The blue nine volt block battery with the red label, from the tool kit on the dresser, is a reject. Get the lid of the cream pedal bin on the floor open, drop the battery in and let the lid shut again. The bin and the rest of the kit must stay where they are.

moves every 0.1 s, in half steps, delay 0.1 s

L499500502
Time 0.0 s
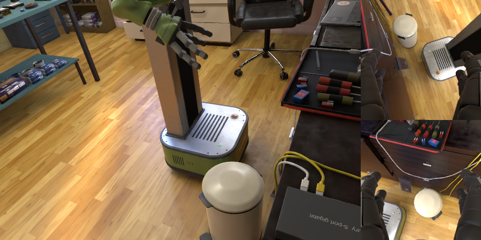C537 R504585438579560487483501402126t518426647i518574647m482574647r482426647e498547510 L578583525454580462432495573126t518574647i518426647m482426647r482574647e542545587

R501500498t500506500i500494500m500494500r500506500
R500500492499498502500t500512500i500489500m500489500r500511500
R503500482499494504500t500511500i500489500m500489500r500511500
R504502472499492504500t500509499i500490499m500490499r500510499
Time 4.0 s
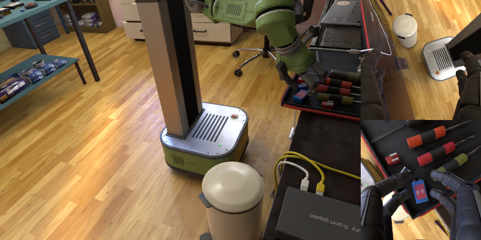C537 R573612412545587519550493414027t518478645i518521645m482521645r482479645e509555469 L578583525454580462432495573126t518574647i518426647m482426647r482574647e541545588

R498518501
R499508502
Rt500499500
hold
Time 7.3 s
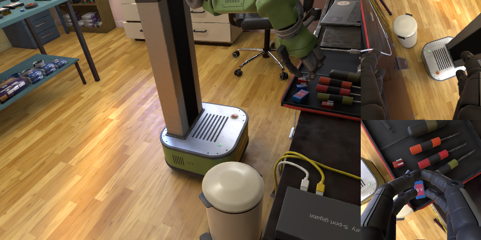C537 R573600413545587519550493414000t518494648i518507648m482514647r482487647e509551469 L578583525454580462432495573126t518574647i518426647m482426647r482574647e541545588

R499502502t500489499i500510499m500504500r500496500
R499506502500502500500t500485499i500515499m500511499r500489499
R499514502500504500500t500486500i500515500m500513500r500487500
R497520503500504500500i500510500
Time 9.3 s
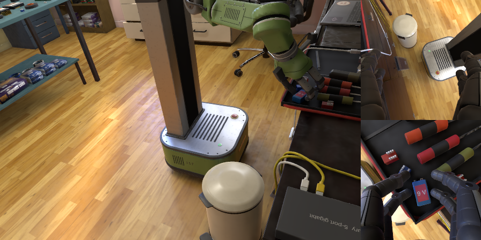C537 R572615413546587517546493411033t518476647i518525647m482525647r482475647e508556471 L578583525454580462432495573126t518574647i518426647m482426647r482574647e541545588

Rt500505500i500495500r500505500
Rt500505500i500495500m500494500r500505500
Rt500505500i500495500m500494500r500506500
Rt500505500i500495500m500499500r500501500
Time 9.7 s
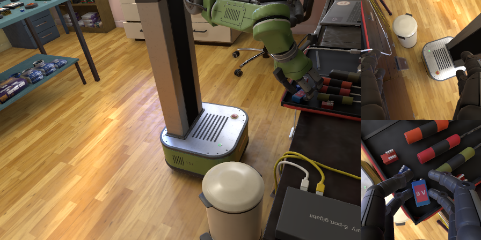C537 R572615413546587517546493411022t518481647i518519647m482520647r482479647e508556471 L578583525454580462432495573126t518574647i518426647m482426647r482574647e541545588

Rt500505500i500495500
Rt500505500i500495500m500500499
Rt500505500i500494500
Rt500505500i500494500
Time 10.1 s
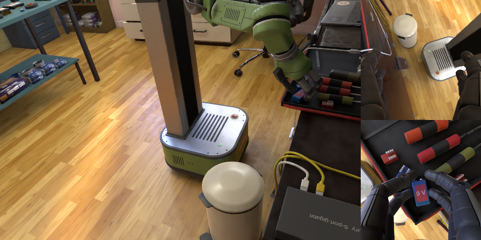C537 R572615413546587517546493411010t518488647i518514647m482520647r482479647e508556471 L578583525454580462432495573126t518574647i518426647m482426647r482574647e541545588

Rt500505500i500494500
Rt500505500i500494500
Rt500501499i500498499m500497499r500504499
Rt500505497i500492495m500489496r500511496
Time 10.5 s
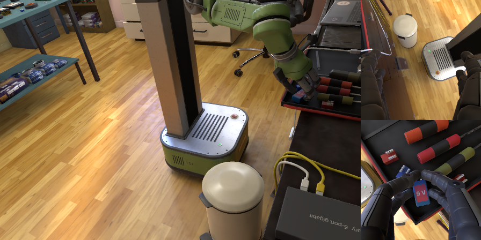C537 R572615413546587517546493411000t518493647i518508647m482520647r482479647e508556471 L578583525454580462432495573126t518574647i518426647m482426647r482574647e541545588

R498494501t500510494i500484491m500481493r500519493
R498486501t500512494i500482491m500480492r500521492
R499474502t500504498i500493497m500491497r500511497
R499460502t500500499i500499499m500496499r500505498
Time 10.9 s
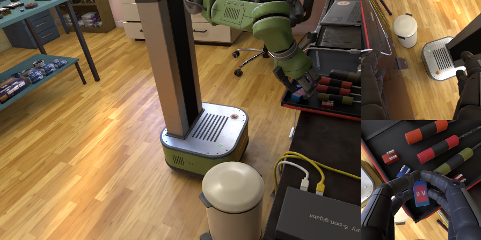C537 R572612413546587517546493411000t518494645i518506645m482518646r482481647e508555471 L578583525454580462432495573126t518574647i518426647m482426647r482574647e541545588

R499450502i500499499
R499448502t500501499
R499452502t500501500
R499466504
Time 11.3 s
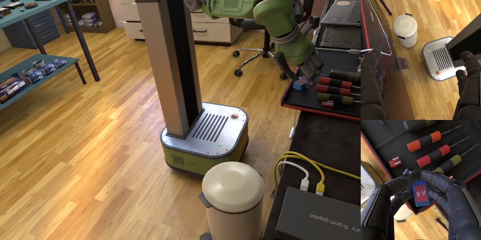C537 R572602413546587517546493411000t518493645i518506645m482519646r482480646e508552471 L578583525454580462432495573126t518574647i518426647m482426647r482574647e541545588

R499480502
R499490502
Rt500502499
Ri500497499
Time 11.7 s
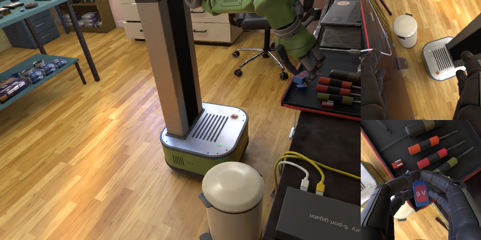C537 R572600413546587517546493411000t518493646i518506645m482519646r482480646e508551471 L578583525454580462432495573126t518574647i518426647m482426647r482574647e541545588

hold
Rt500502500
hold
R496498501
R483498501498500501500t500502499
R464496502493502502500
R435496501489502503500
R412496501484502504500
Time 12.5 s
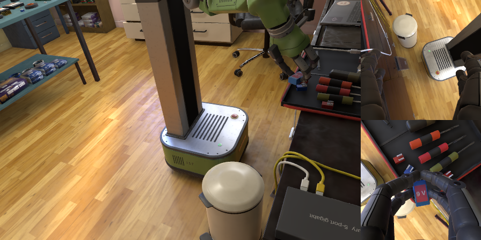C537 R565599412545588512545489411000t518493646i518507645m482519646r482480646e505553475 L578583525454580462432495573126t518574647i518426647m482426647r482574647e541545588

R398496499482504503500
R394502499480504504500
R394514499479504506500
R396528498479504506500
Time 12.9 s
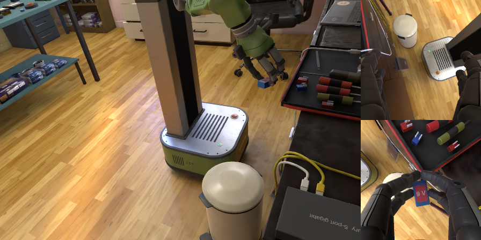C537 R542600411543590498543478412000t518493646i518507645m482519646r482480646e496556486 L578583525454580462432495573126t518574647i518426647m482426647r482574647e541545587

R402544498479504506500
R408558499479504506500
R416570500479504506500
R421576499479506506500
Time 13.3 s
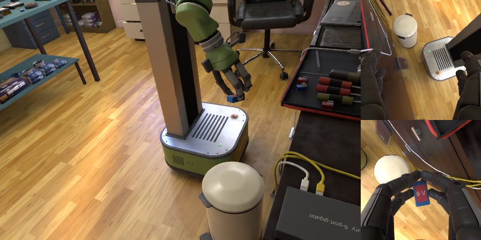C537 R524610410540591485541468415000t518493646i518507645m482519646r482480646e493560495 L578583525454580462432495573126t518574647i518426647m482426647r482574647e542545587

R423578500479506506500
R423578500479504506500
R423578500479504506500
R423578500479504506500
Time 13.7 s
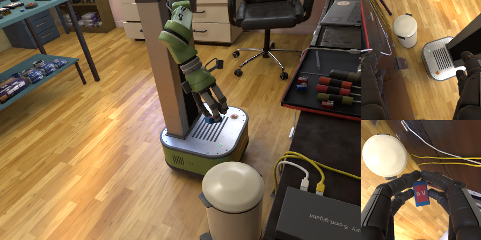C537 R508627409536589471540457419000t518493646i518507645m482519646r482480646e492565504 L578583525454580462432495573126t518574647i518426647m482426647r482574647e542545587

R423580500479506506500
R425580500481506507500
R425576498481504507500
R432572498482504505500
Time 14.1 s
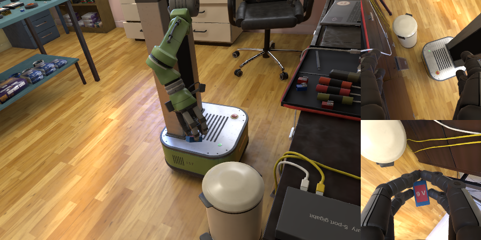C537 R489646408531584456540446426000t518493646i518507645m482519646r482480646e493570505 L578583525454580462432495573126t518574647i518426647m482426647r482574647e541545587

R446556498486504504500
R462538501491504503500
R481518501
R493506502498502501500 L499500502
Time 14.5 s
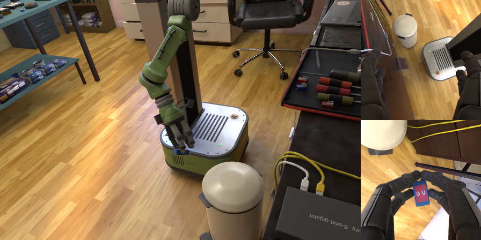C537 R481655408529581449539441429000t518493646i518507645m482519646r482480646e493571503 L578583525454580462432495573126t518574647i518426647m482426647r482574647e541545587

hold
R501498502499500502500
hold
hold
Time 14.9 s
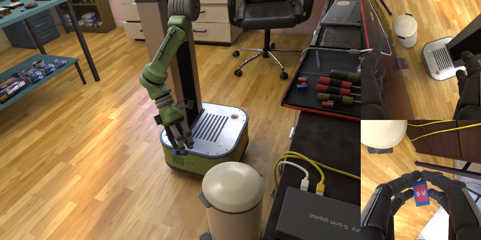C537 R481655408528581449539441429000t518493646i518507645m482519646r482480646e493572503 L578583525454580462432495573126t518574647i518426647m482426647r482574647e541545587

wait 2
R498502501 L499502502
R498508501e500512500 L499508502
R500516500e499522502 L499516502
R502526501e501530502 L499526502
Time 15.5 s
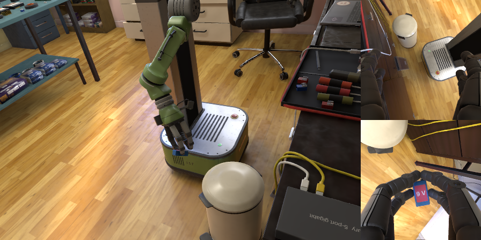C537 R480656408528581449539441429000t518493646i518507645m482519646r482480646e493574503 L578585525454580462432495573126t518574647i518426647m482426647r482574647e541547587

R499534502e500536500 L500536500e500536500
R499544502e500546500 L500546500e500548500
R500552500e500554500 L499552502e500554500
R500558500e499552498 L499558502e500556500
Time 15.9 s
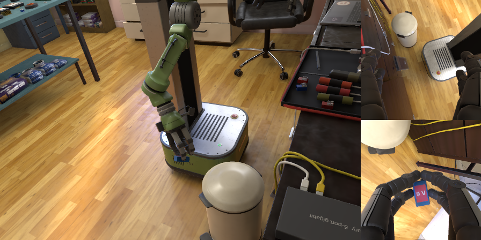C537 R481664408528581449539441429000t518493646i518507645m482519646r482480646e493580503 L578592525454580462432495573126t518574647i518426647m482426647r482574647e542554587

R498556501e497548495 L499558502e498552501
R499548502e500546500 L499548502e500548500
R500540500e500546500 L499542502e500544500
R499540502e500544500 L499542502e500544500
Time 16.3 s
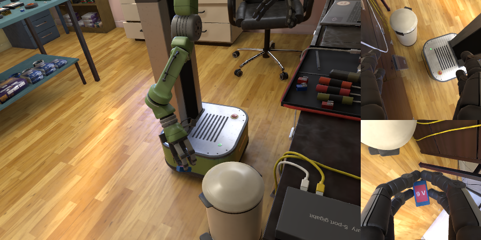C537 R481676408528581449539441429000t518493646i518507645m482519646r482480646e493591503 L578604525454580462432495573126t518574647i518426647m482426647r482574647e541565587

R499542502e500544500 L499544502e500544500
R500542500e500544500 L499544502e500544500
R500542500e500544500 L499544502e500544500
R499542502e500544500 L499542502e500544500
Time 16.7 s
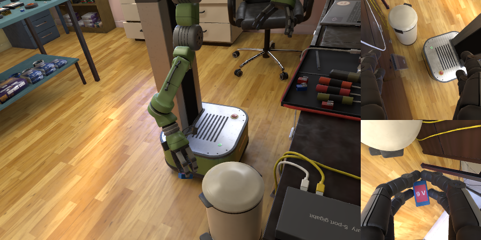C537 R481687408528581449539441429000t518493646i518507645m482519646r482480646e493603503 L578615525454580462432495573126t518574647i518426647m482426647r482574647e541577587

R499542502e500544500 L500542500e500544500
R500540500e500544500 L500542500e500542500
R500542500e500544500 L499542502e500542500
R499542502e500544500 L499542502e500544500
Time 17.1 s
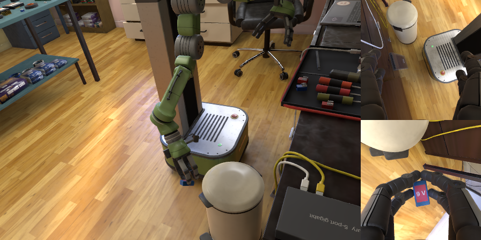C537 R481696408528581449539441429000t518493646i518507645m482519646r482480646e493613503 L578625525454580462432495573126t518574647i518426647m482426647r482574647e541587587

R499542502e500544500 L499542502e500544500
R498542499e500544500 L499544502e500544500
R500544500e500544500 L499544502e500544500
R499540502e500544500 L498540499e500542500
